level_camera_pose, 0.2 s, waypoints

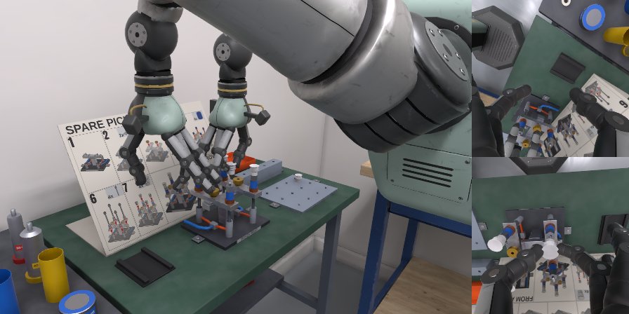R -6 271 732, 0 100 1, -64 0 -77, 14, tips 0 -17 144, 23 78 145, 0 15 145, -23 78 145. L -127 241 567, -1 100 0, -96 -1 26, 50, tips 0 35 145, 23 -99 133, 0 -33 147, -23 -96 135. Base. Camera 463, 1 33 94, 100 -2 0
R498568433500600501436500423014t500500500i500500500m500500500r500500500 L468560392499600500404499526050t500500500i500500500m500500500r500500500 B500500500

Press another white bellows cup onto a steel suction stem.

R499568433500600500436500423000t500522489m500466481 Li500495495m500499500r500496496
